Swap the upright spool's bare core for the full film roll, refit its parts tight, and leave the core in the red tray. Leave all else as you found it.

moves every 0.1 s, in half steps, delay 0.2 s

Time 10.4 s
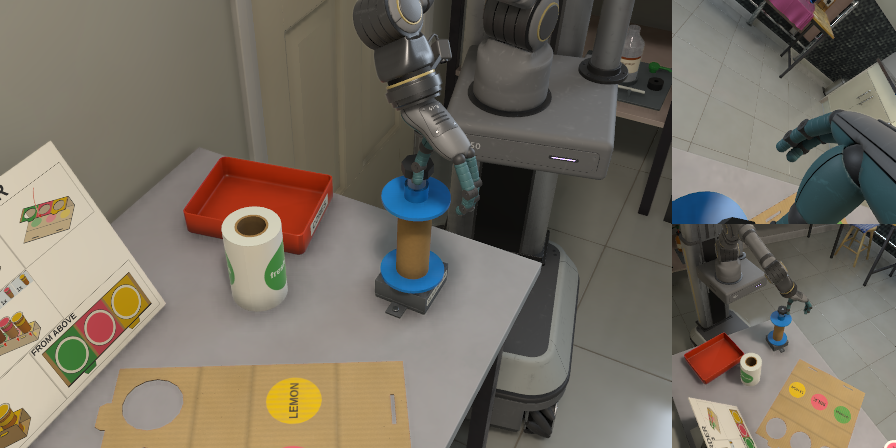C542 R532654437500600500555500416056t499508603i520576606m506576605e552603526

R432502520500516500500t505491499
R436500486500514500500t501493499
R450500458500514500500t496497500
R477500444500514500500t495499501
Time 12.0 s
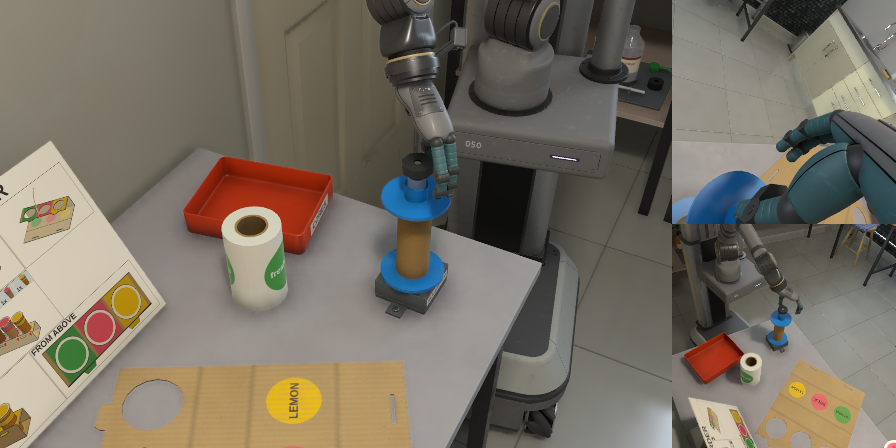C542 R526654444500600500524500403058t523505604i520576606m506576605e558597534

R510500437498514500500t493505501
R542502450498514500500t495509501
R562500476500514500500t501509501
R559502513500516500500t506507501
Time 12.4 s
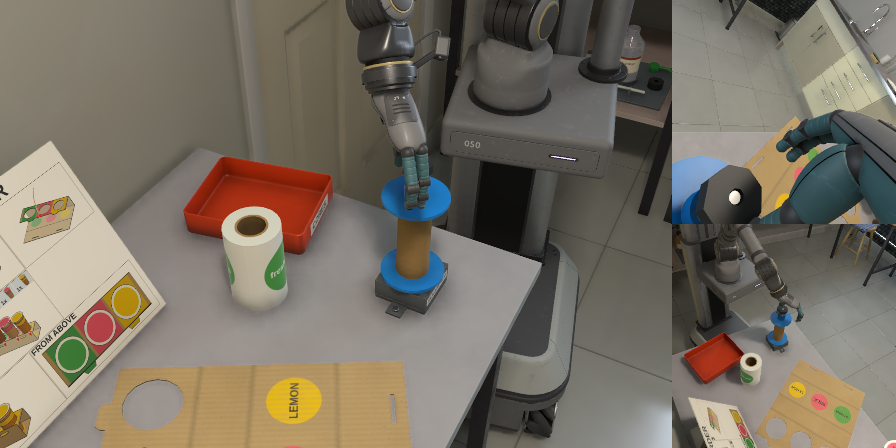C542 R520653438500600500517500401069t510494603i520576606m506576605e554601529

R544500546500516500500t510500500
R512500561500516500500t508495500
R478500562500516500500t503492500
R452500543500514500500t500493500
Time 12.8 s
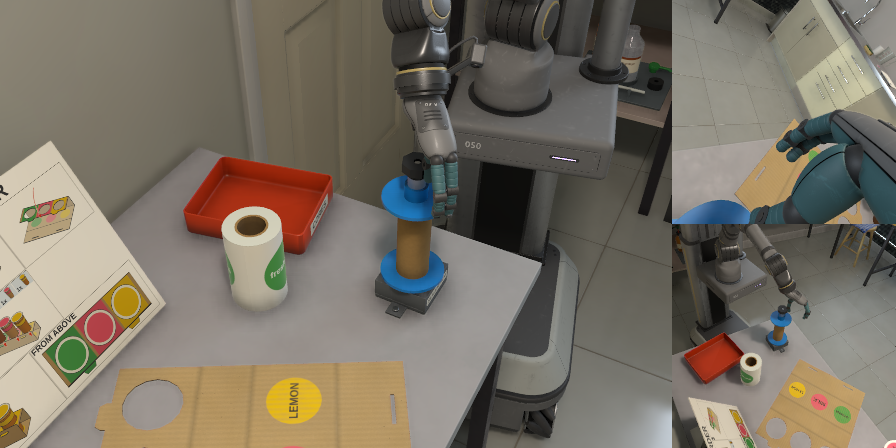C542 R529653436500600500509500400053t512511605i520576606m506576605e559598531

R435500516500514500500t497495500
R438500484500514500500t496498500
R452500456500514500500t496501500
R483500443500514500500t497503500
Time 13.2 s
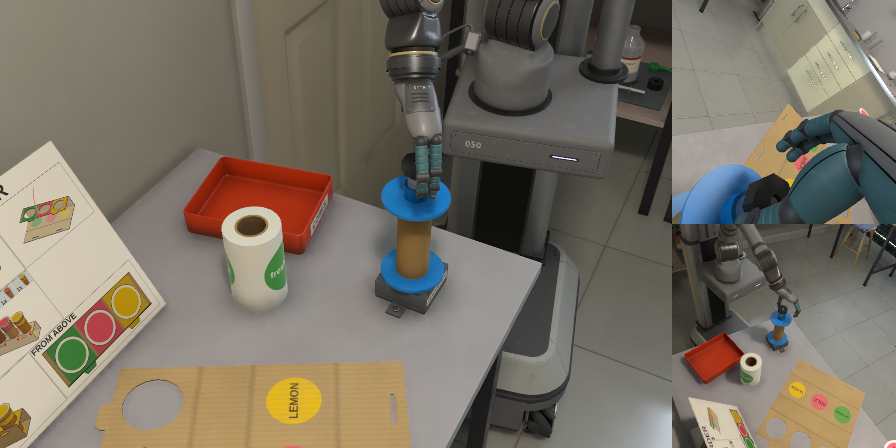C542 R523653444500600500501500400063t517500604i520576606m506576605e561596536

R515500440500514500500t499505500
R543500460500514500500t502505500
R561500484500514500500t506504501
R558500519500514500500t508500501
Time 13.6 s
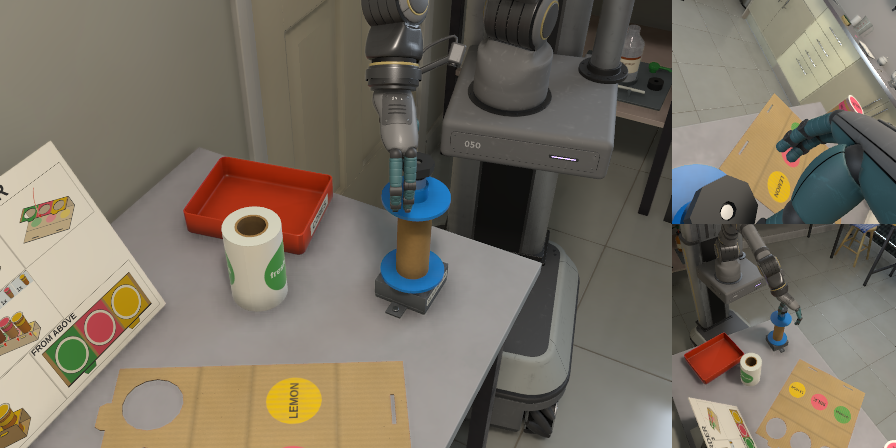C542 R518653437500600500493500400064t507500604i520576606m506576605e558599530

R541500549500516500500t507495501
R508500562500516500500t504492500
R478498562500514500500t500492499
R469500555500510500500t497494499
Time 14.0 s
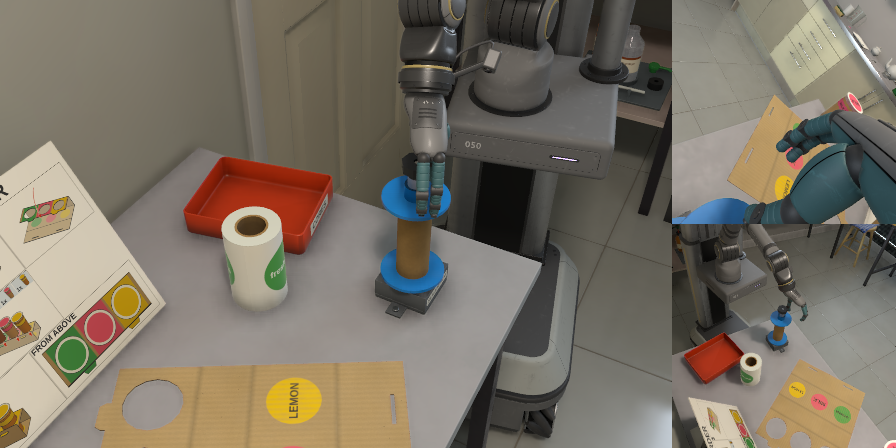C542 R527653437500600500485500401055t516509605i520576606m506576605e563597533

R480500546
R495500533t496500500
R500500518500502500500t498502501
hold
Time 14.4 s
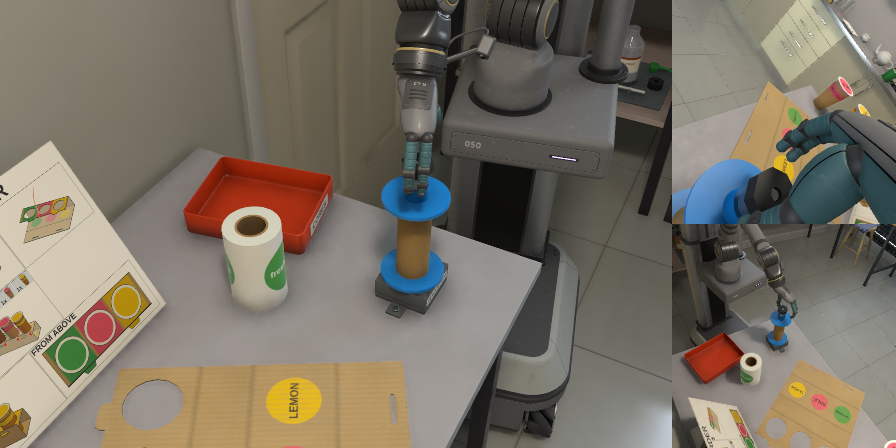C542 R523653447500600500478500402063t515501604i520576606m506576605e566594540

Rt499502500
hold
hold
R500500500500524500500t500503500i500498500m500496500
R500500500500550500500t500508500i500492500m500491500
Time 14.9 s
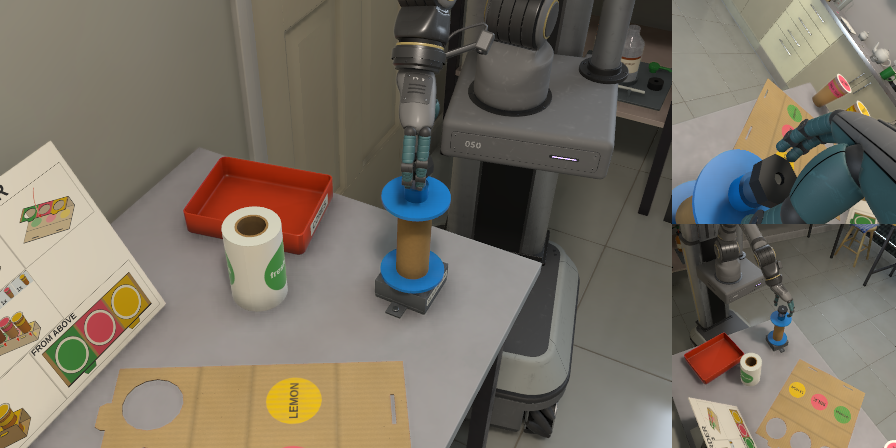C542 R523653448500600500478500403061t513503605i520576606m506576605e566594541

R500500500500570500500t500512500i500490500m500488500
R500498500500572500500t500512500i500490500m500488500
R498498500498554500500t500511500i500489500m500488500
Rt500508500i500494500m500499500
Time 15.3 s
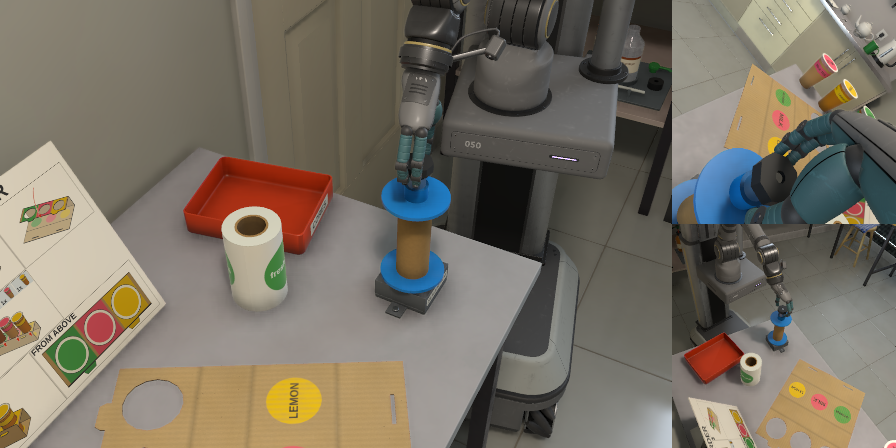C542 R524653449500600500458500409046t513510605i520569606m506568606e568593542

R498500500t500501500i499497500m500497499
R500500500500498500500t501508498i499495498m499494497
R500500500502464500500t501513497i499492498m499491497
R500498500502428500500
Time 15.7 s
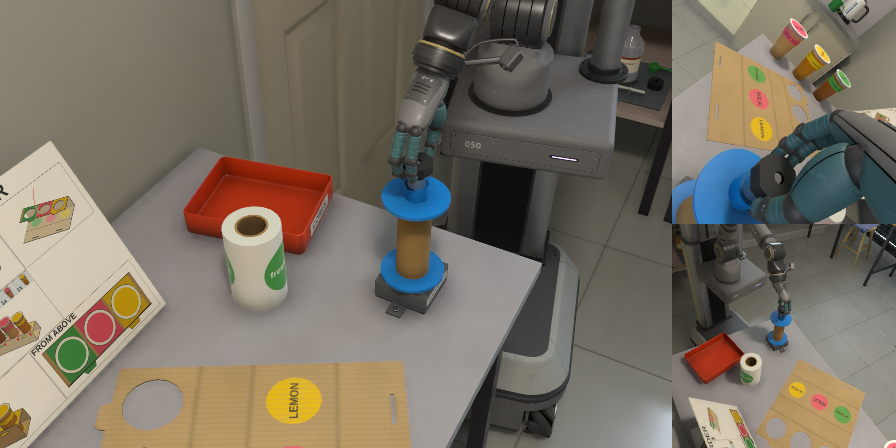C542 R523653449500600500438500421035t513516605i521563606m506564606e569593542

R498494500500398500500t501515497i499491499m500490498
R498492500498382500500t501516496i499490498m500489497
R498490500496390498500t501519495i499488497m500487496
R500492498496424498500
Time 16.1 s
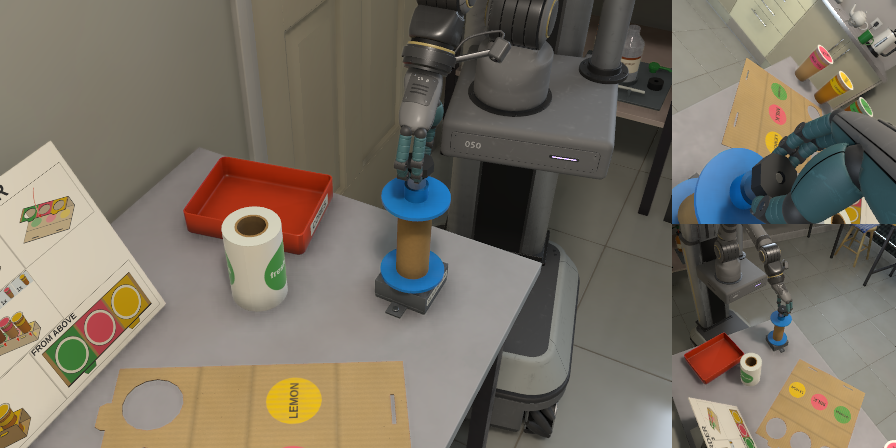C542 R524653449500600502464502407033t513517604i520563605m505563605e567593541

Ri498489498
Rt501517496i498491499m500490497
R500498500t500514497i499493499m500492498
hold
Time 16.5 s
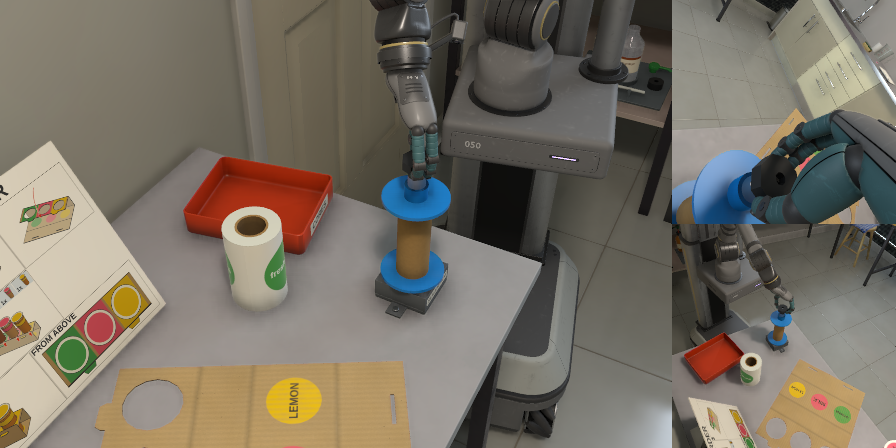C542 R524652449500600500511500401032t513517604i521561605m505562605e562595538

hold
R498474500t501514497
R492452499
R461444489
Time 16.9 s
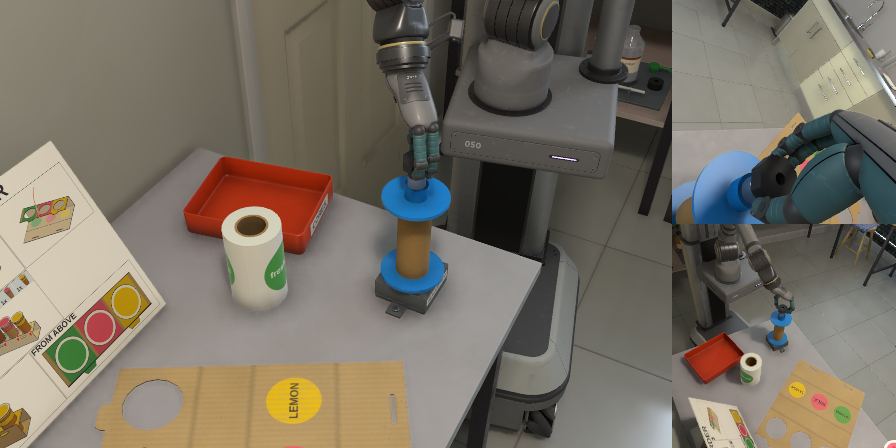C542 R524652449500600500513500401033t512517604i521562605m505562605e562595538

R428458482
R405504476500498500500
R399550475
R409592476t501516497
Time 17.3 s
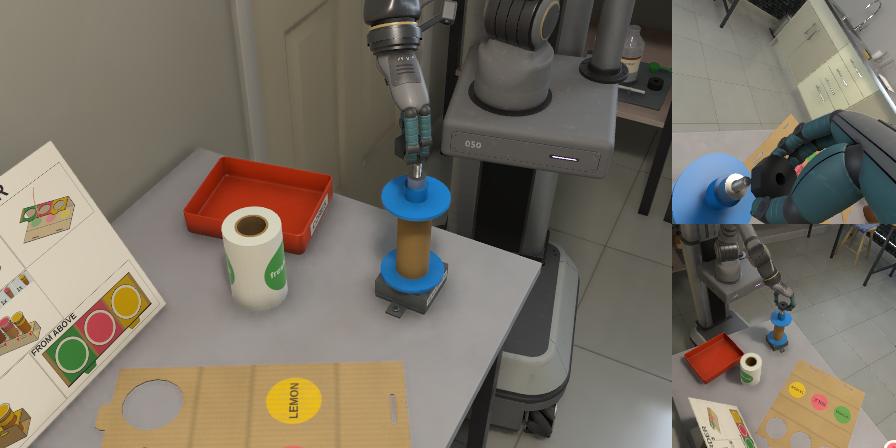C542 R519645447500600500513500401033t512516604i521561605m505562605e559597535

R424614479t501517496i498491498m500490497
R440628485t502519495m500489497
R455636488500498500500
R467640493m500490497
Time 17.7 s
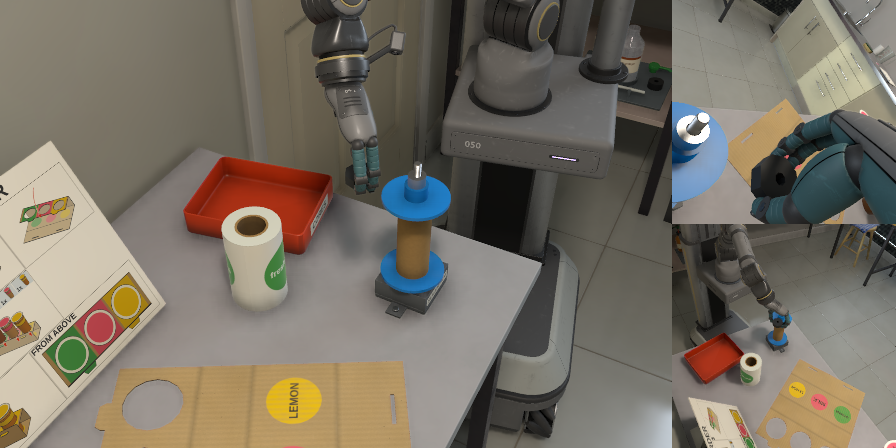C542 R504656444500600500514500401032t512516604i520561605m505562605e549604527

R477642494
R488644497t501517496m500491497
R496642500t501519495m500490497
R500626500500498502500
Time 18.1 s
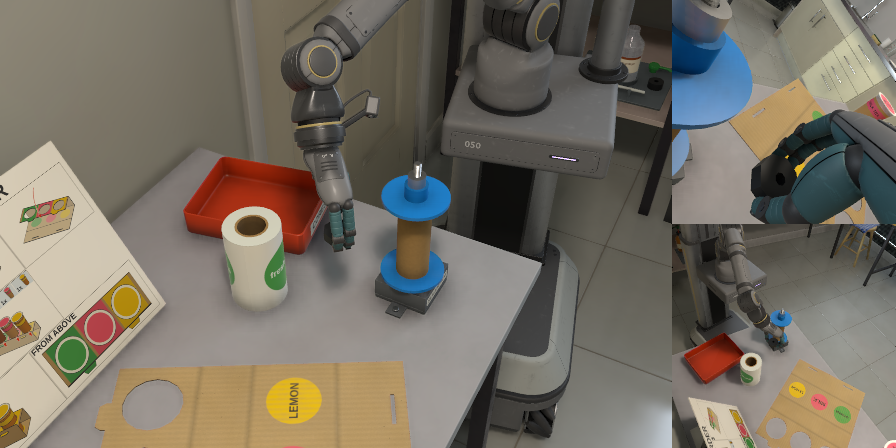C542 R498678442501600500515500401032t513517604i520561605m505561606e542611523

R500604502
R500576500t501516496i499492498m500491497
R500554500t500513497i499494499m500493498
R500532500
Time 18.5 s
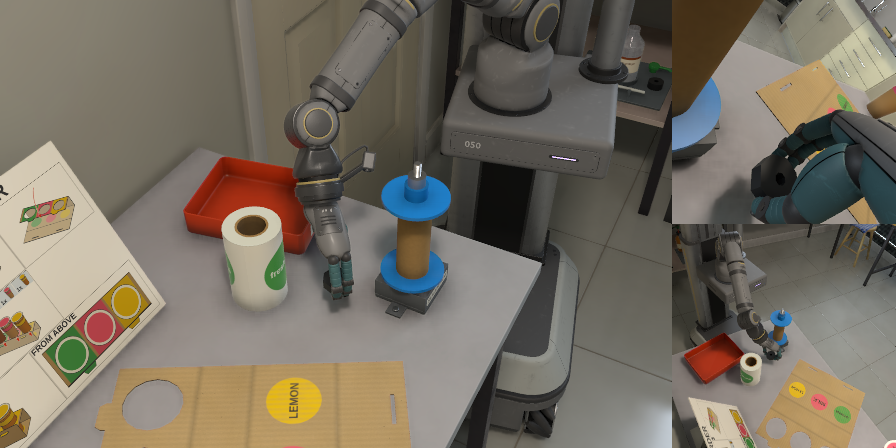C542 R497701442500600500516500401032t513517604i520561605m505561605e535620519

hold
hold
hold
R500500500500498500500t501510498i499495499m500494498
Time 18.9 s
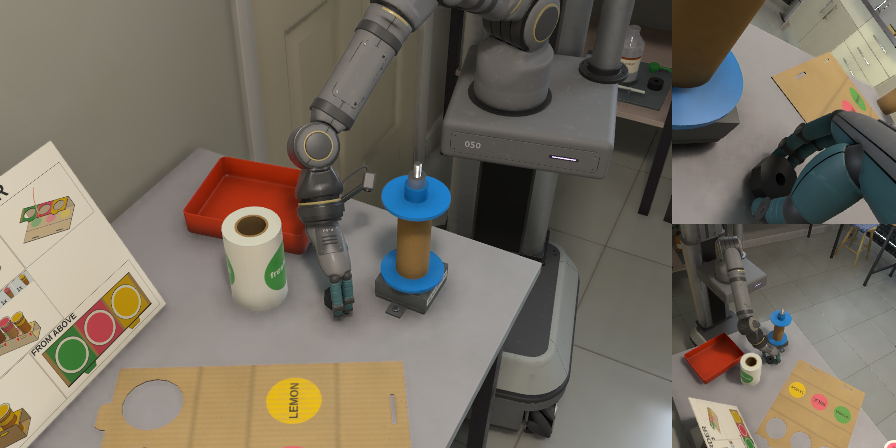C542 R497707442500600500516500401033t513516604i520562605m505561605e534621519

R500500500500496500500t500503500i500498500m500498500
Rt500499500i500501500m500501500
R500498500500496500500t500499500i500502500
Rt500499500i500502500m500502500
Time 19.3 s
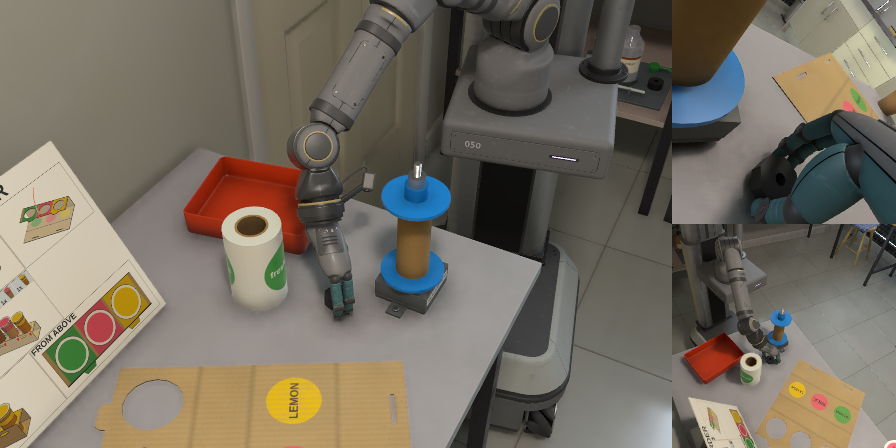C542 R497707442500600500517500402034t512515604i520562605m505562606e534622519

R500494500t500498500i500503500m500503500
R500468500t500495500i500506500m500507500
R500434500t500496500i500505500m500505500
R502398500
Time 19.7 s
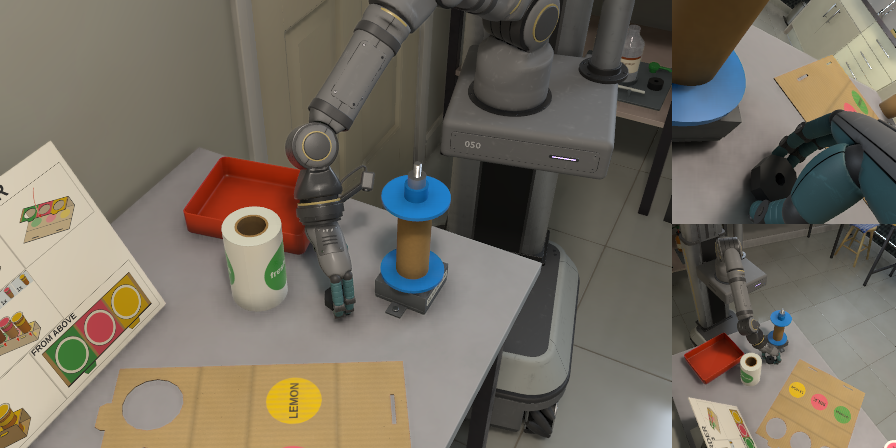C542 R497706442500600500519500402039t512513604i520565605m505565606e534622519

R504374502500502500500
R511358505
R521354506
R533354509
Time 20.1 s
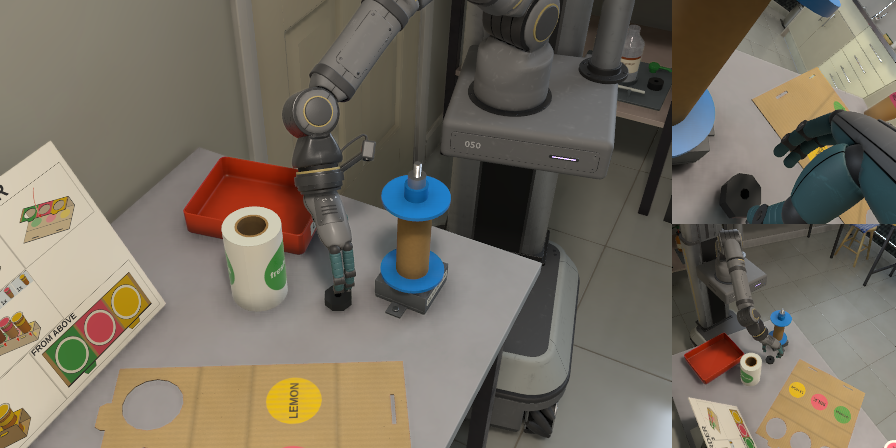C542 R497690442500600500518500402047t512510604i520569605m505569606e537616521

R541356512500502500500
R554362515
R564368516
R580380521500502498500
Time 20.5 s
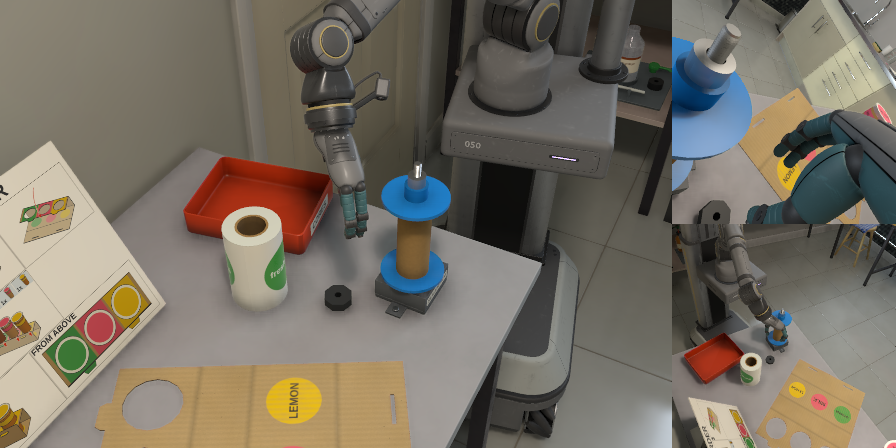C542 R502667443499600500517500402047t512510604i520569605m505569606e545607526

R593402524
R589458524
R574514519
R547556512
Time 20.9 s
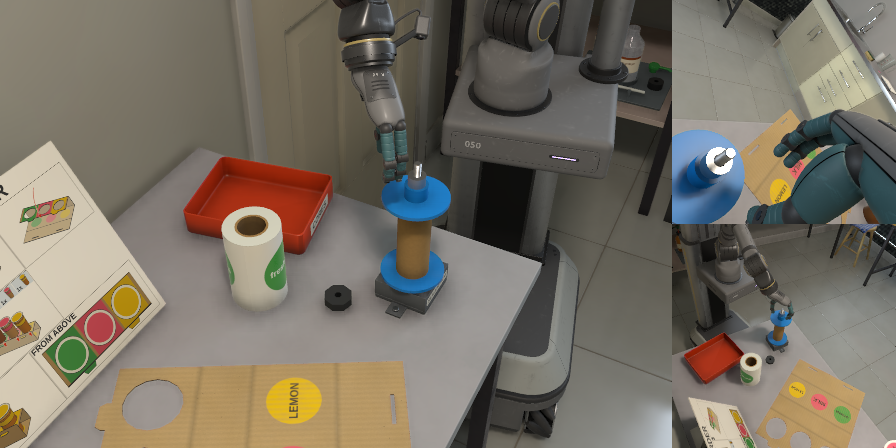C542 R516648447500600500516500401047t512510604i520569605m505569606e555599533

R525568506
R508554501
hold
hold
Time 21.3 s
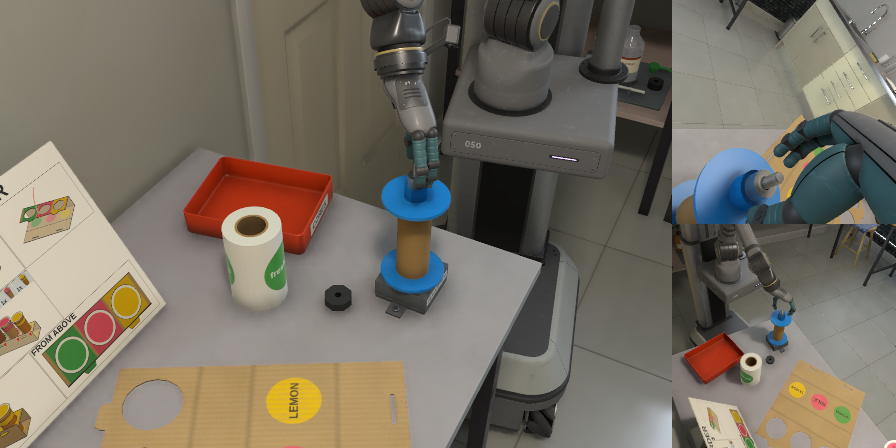C542 R523656449500600500516500401047t512510604i520569605m505569606e560596537

hold
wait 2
Rt500507500i500494500m500494500
Rt500512500i500489500m500488500
Rt500512500i500488500m500487500
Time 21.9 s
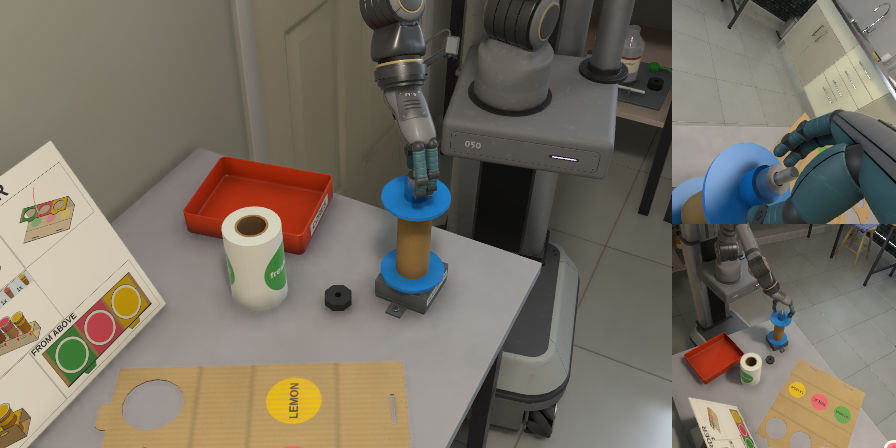C542 R523658449500600500516500401047t512510604i520569605m505569606e560596537

Rt500511500i500487500m500487500
Rt500510500i500494500m500494499
Rt500503500i500494499m500494499
Rt501502499i499498499m500496498
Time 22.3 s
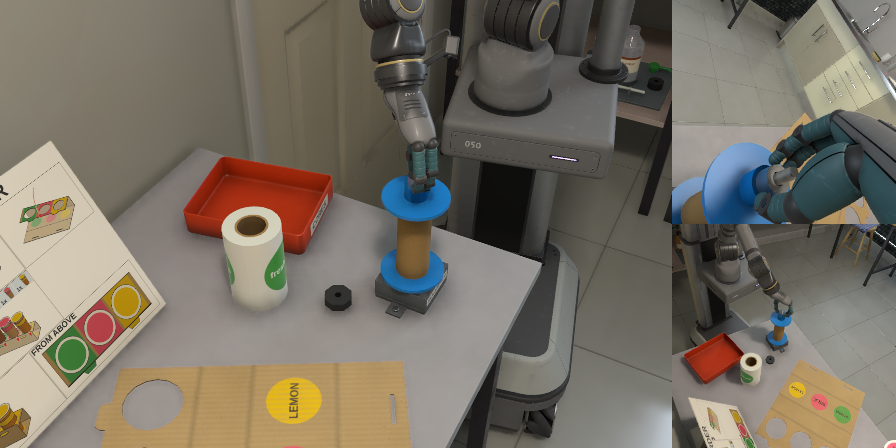C542 R523658449500600500516500401019t512523605i520554606m506554606e560596537

Rt501509497i499494498m499493497
Rt502516495i499493498m499491496
Rt501512496i499495498m500493497
R500486500t501513496i499494498m500492497
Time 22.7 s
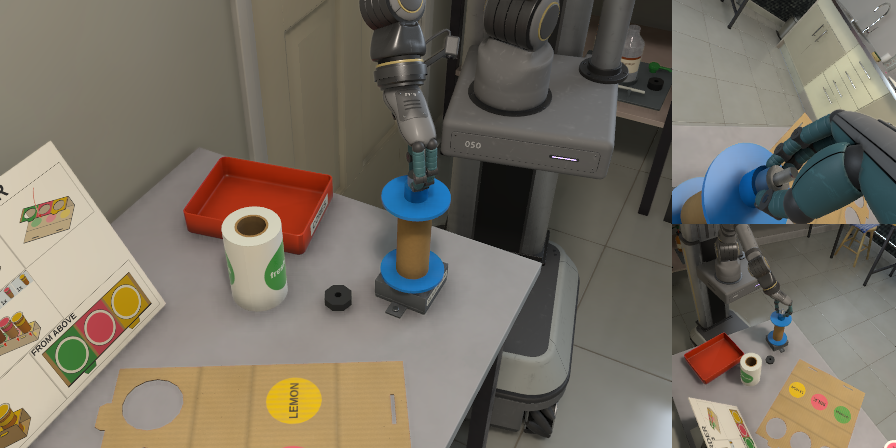C542 R523658448500600500516500401016t513524604i520552605m505553605e560596537

R500466500
R500444500500502500500
R502432500
R522442500500504500500
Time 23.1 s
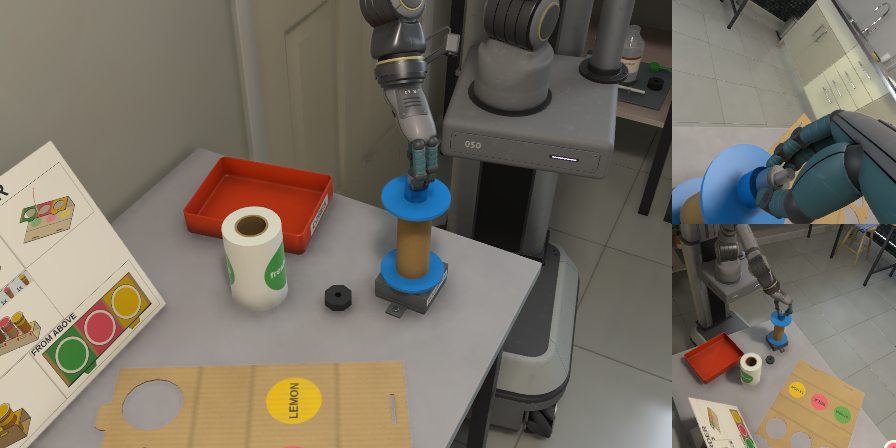C542 R523656448500600500516500401016t513524604i520552605m505553605e560596537

R558470497500510500500
R590506494500512500500
R606540492500514500500
R602570495500514500500
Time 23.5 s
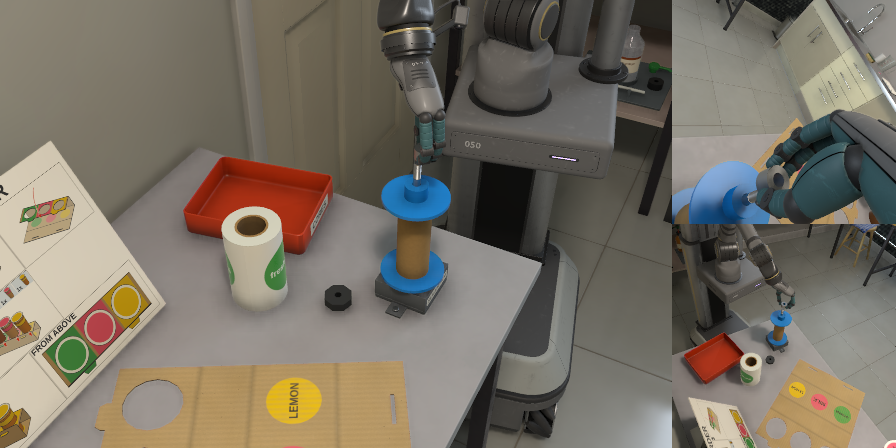C542 R527647448500600500514500401016t513524604i520552605m505553605e563595539

R586596496500514500500t500515495i499493498m500491496
R564614496500514500500t500514496i499494499m500492497
R540626498500514500500
R522634498500514500500t501515495i498493498m499491496
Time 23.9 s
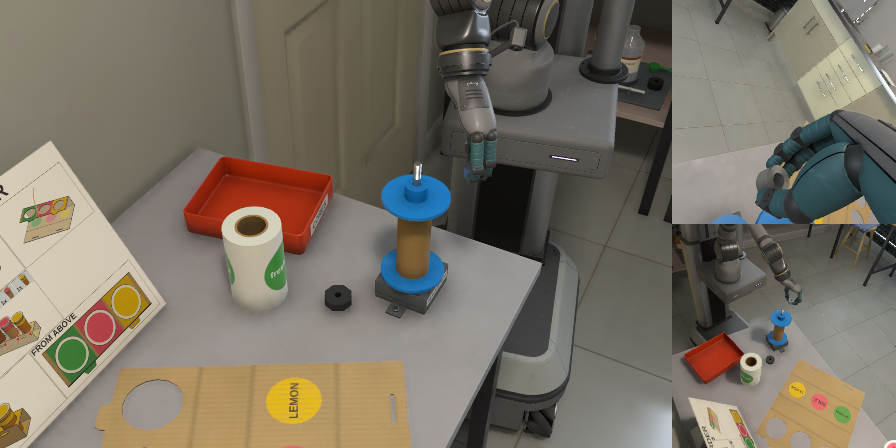C542 R543657447500600500506500400015t513524604i520552605m506553605e569593543

R510636501500512500500t501517494m499490496
R502638500500512500500t502518494i498492497m499489496
R498636502500512500500
R498626502500512500500i499492497
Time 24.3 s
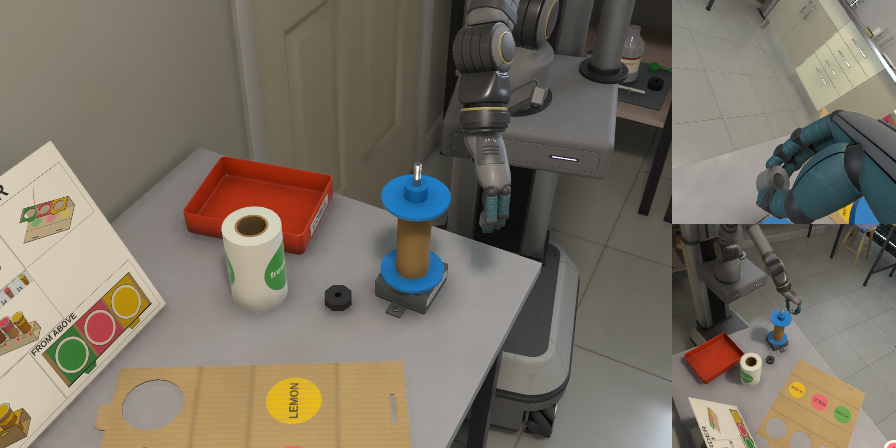C542 R548681447500600500498500400015t512524604i520551605m506553605e566595536

R498606502500510500500
R500582502500508500500
R500558500
R500538500t501512497i499496499m499492497
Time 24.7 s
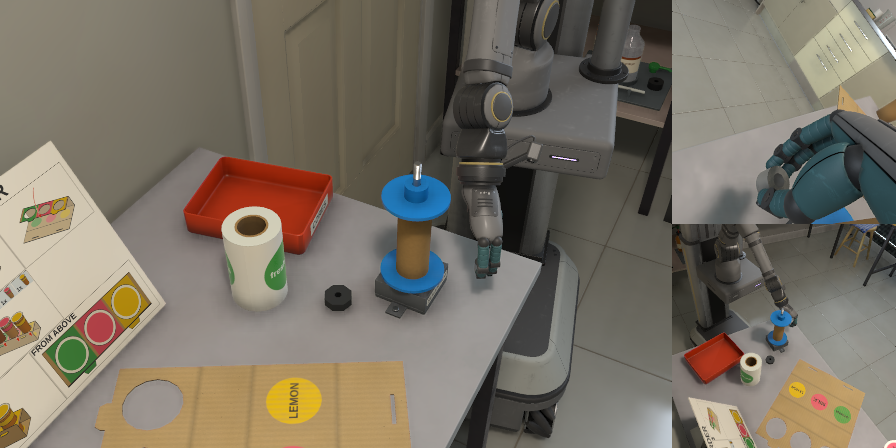C542 R548699447500600500492500400015t512524604i520551605m506553606e560599530

hold
hold
Rt501513496
hold
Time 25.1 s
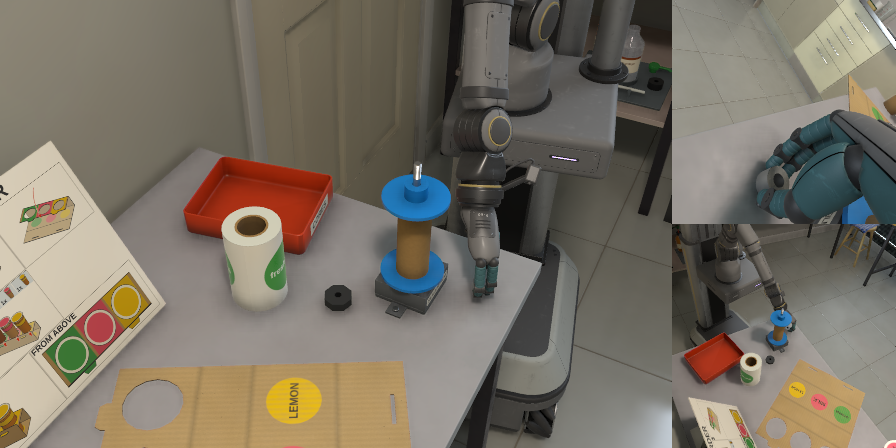C542 R548707447500600500490500401016t512524604i520551605m505553606e555602526

hold
R498500498500498500500t500506498i500497499m500496498
R498500498500494500500t500499500i500499500m500499500
Ri500501500m500501500
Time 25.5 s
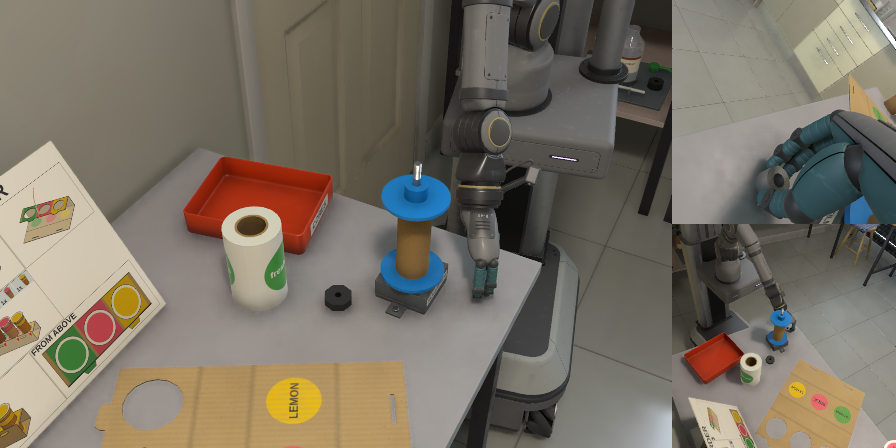C542 R548707447500600500490500401015t512524604i520552605m505553606e554602526

R498498500t500499500i500502500m500502500
Rt500499500i500503500m500503500
R500494500t500498500i500503500m500503500
R500470500t500492500i500510500m500509500
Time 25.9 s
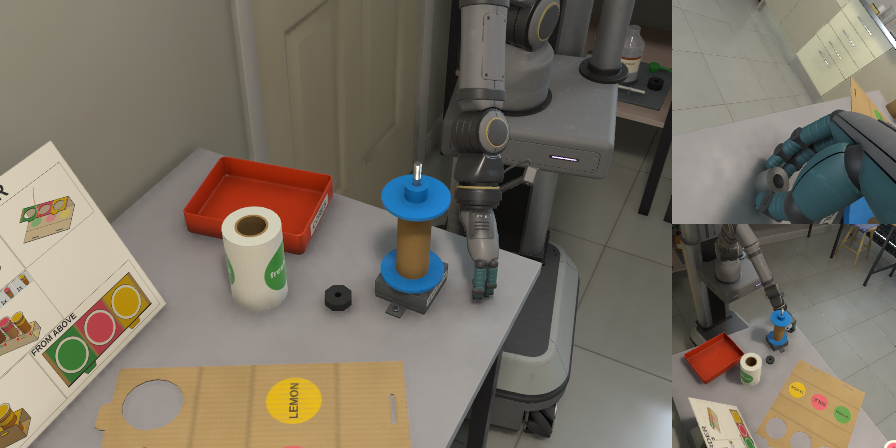C542 R548707447500600500492500400020t512522604i520553605m505554606e553602526

R500440500500498500500t501487500i500514500m500513499
R498406500500494500500t501488500i500514500m500513499
R496382500500490500500
R490368501500488500500t500497500
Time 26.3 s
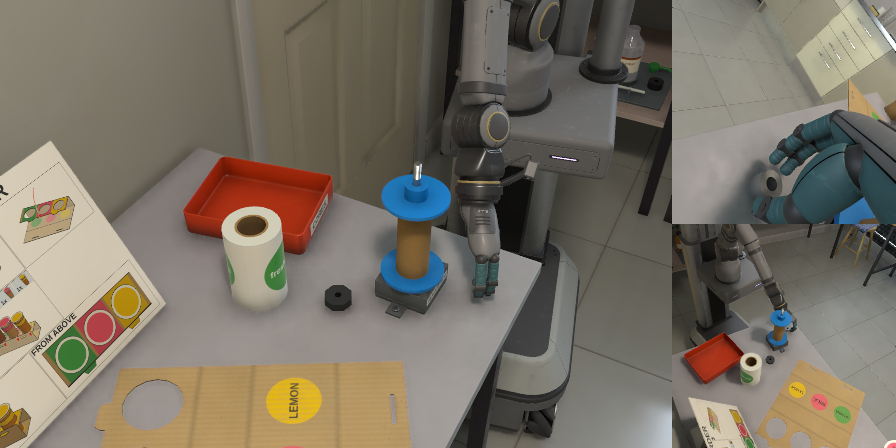C542 R548703447500600500493500400035t512515604i520562606m505563606e556601528

R484364501500488500500
R474364502502488500500
R466364503502488500500
R456368504502488500500
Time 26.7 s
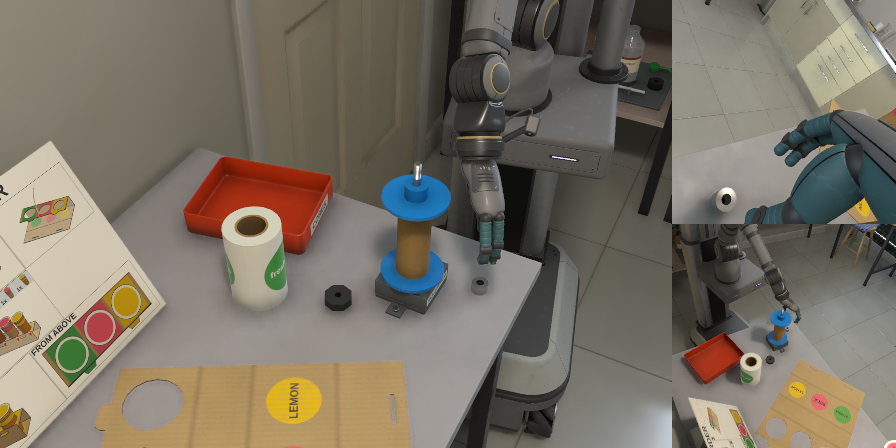C542 R547683447500600499499499400050t513508604i520570605m505571605e565595537

R448370505500488500500
R436378504500486500500
R424390505500486500500
R414430506500486500500
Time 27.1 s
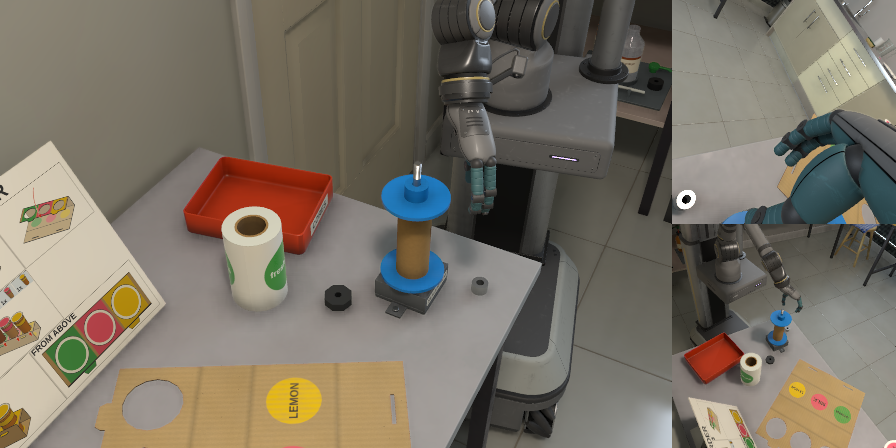C542 R541662447500600500506500400051t513508604i520571605m505571605e567593542

R410476506500486500500
R432528504
R462562501
R486578499
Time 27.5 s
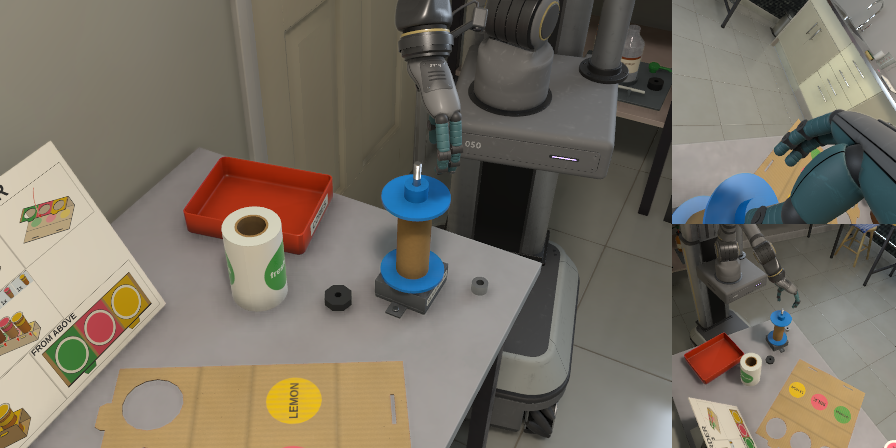C542 R528648448500600500513500401051t513508604i520571605m505571605e563594540

R496576500
R498554500
hold
R500510500
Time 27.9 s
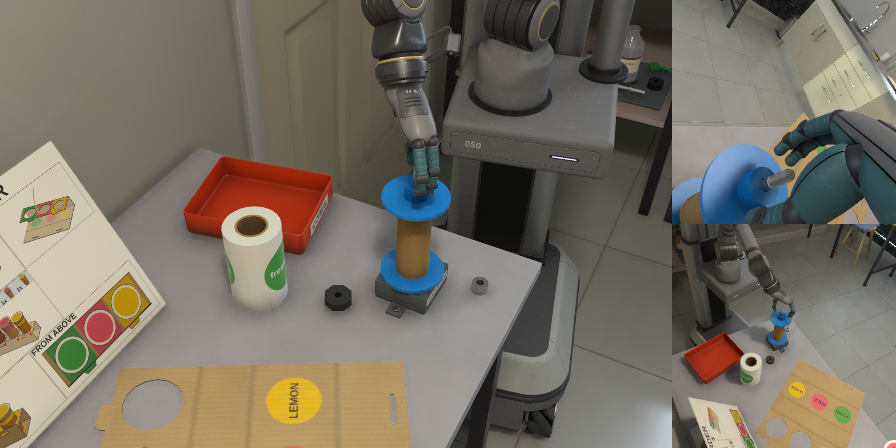C542 R524659449500600500516500401051t513508604i520571605m505571605e560596537

hold
hold
hold
Rt500507500i500495500m500495500
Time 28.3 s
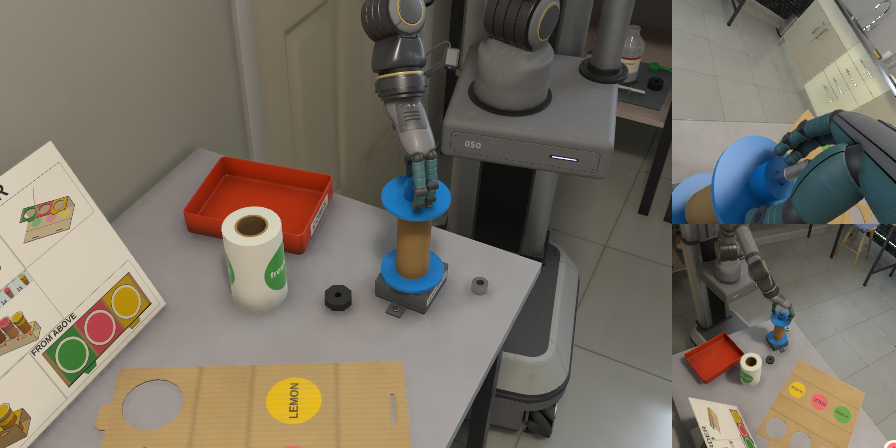C542 R523662449500600500516500401051t513508604i520571605m505571605e559596537

Rt500512500i500489500m500489500
Rt500513500i500488500m500488500
Rt500511500i500488500m500488500
Rt500506500i500494500m500495500
Rt500500499i499499500m500500499
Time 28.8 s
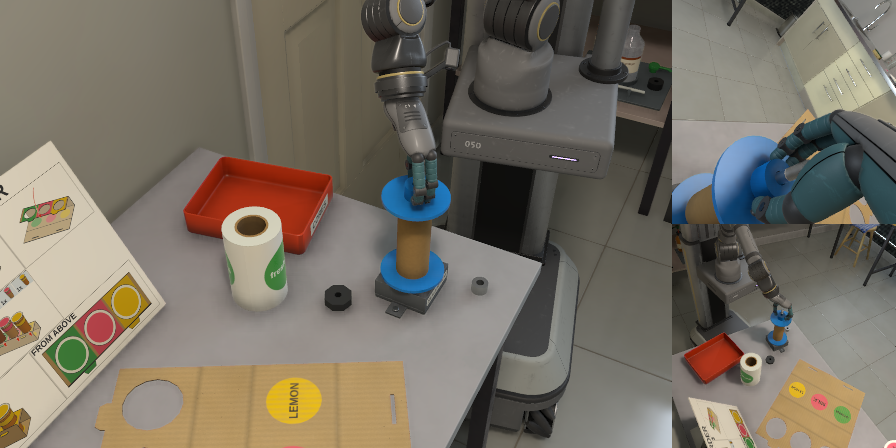C542 R523662449500600500516500401029t513519605i520560606m505560605e559596537

Rt501507498i499496498m500497498
Rt501515496i499493498m500493498
Rt502519495i499490497m500491497
hold
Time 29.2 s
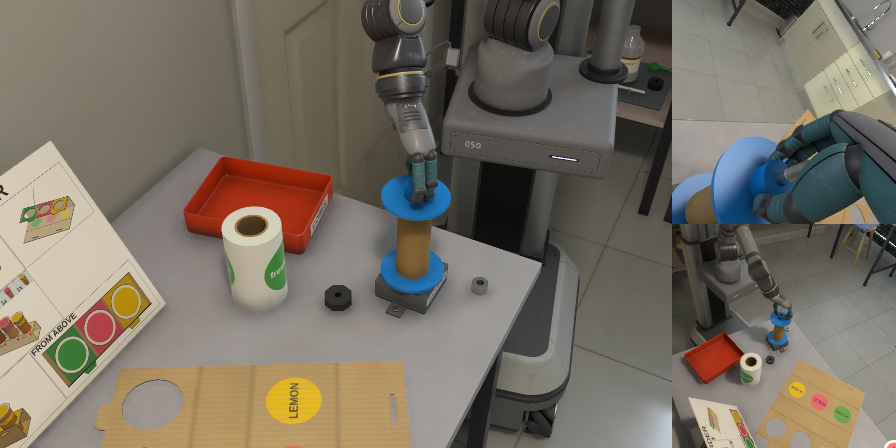C542 R524662449500600500516500401026t513520604i520558605m505558605e559596537

R500486500i498490497m500491497
R500464500
R500440500
R498426500
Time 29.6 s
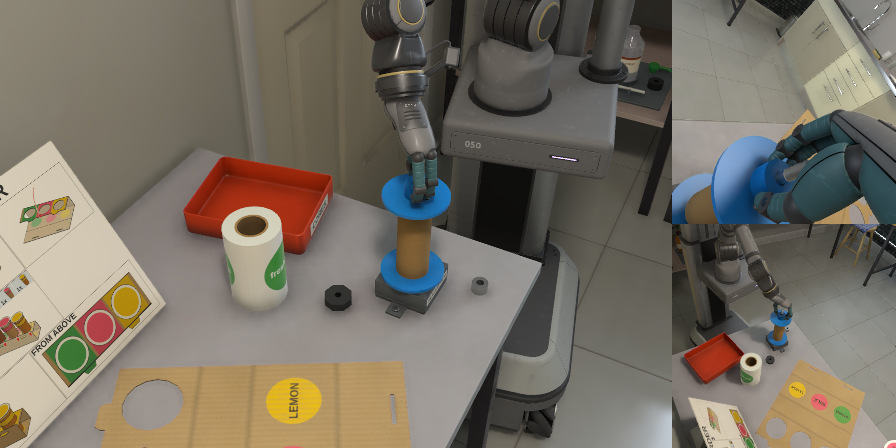C542 R524662449500600500516500401024t513521604i520557605m505557605e559596537

R498422500
R498422500
R493428513
R481440538
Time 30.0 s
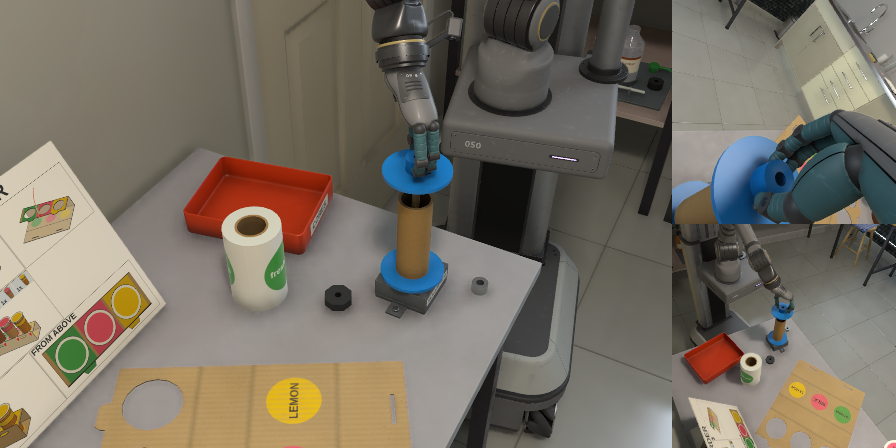C542 R524650449500600500516500401024t513521604i520557605m505557605e561595538

R468472565
R458516586
R456562594
R458594590t501519495
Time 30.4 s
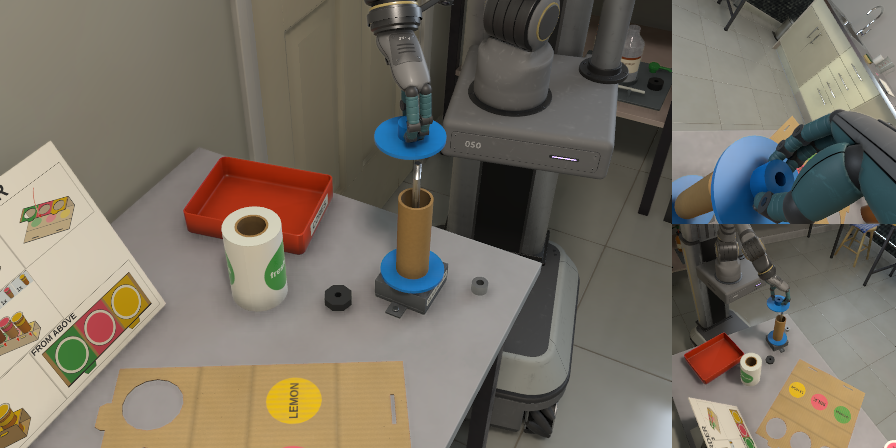C542 R520642455500600500516500401024t513521604i520557605m505557605e562594541

R463614580
R466624569
R471632559
R474636551
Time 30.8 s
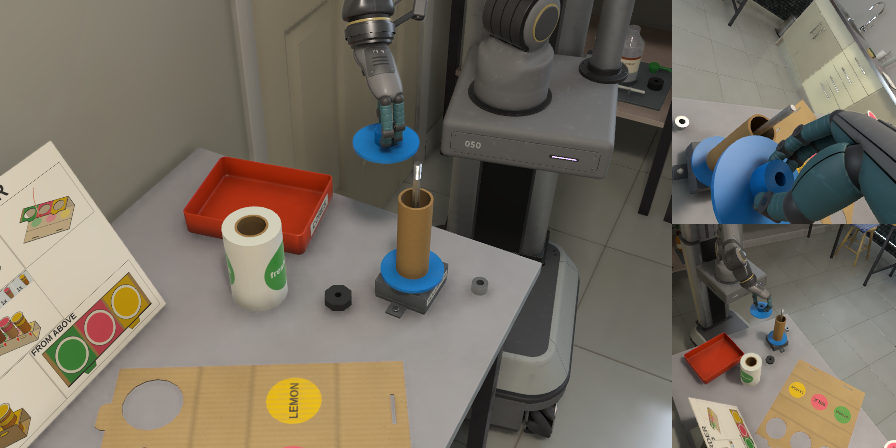C542 R514657469500600499516500401024t513521604i520557605m505557605e564593546

R482640540
R487644529
R492636519
R497620510
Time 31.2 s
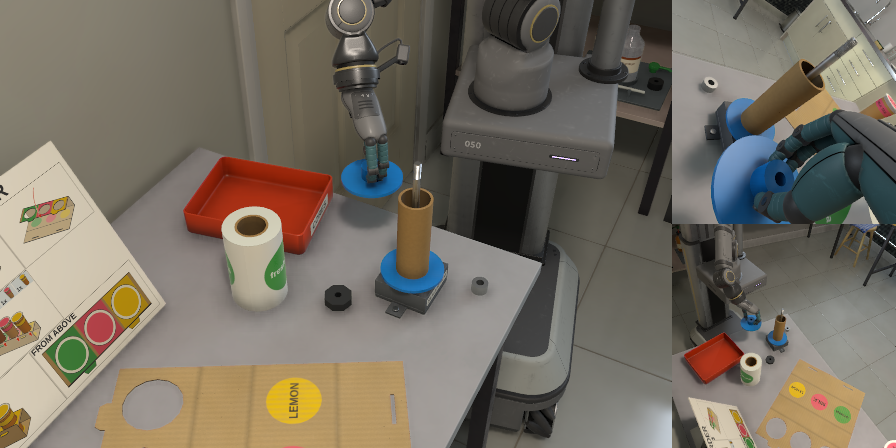C542 R510679477500600500516500401024t513521604i520557605m505557605e559594544

R498594504
R500568502
R500544500
hold
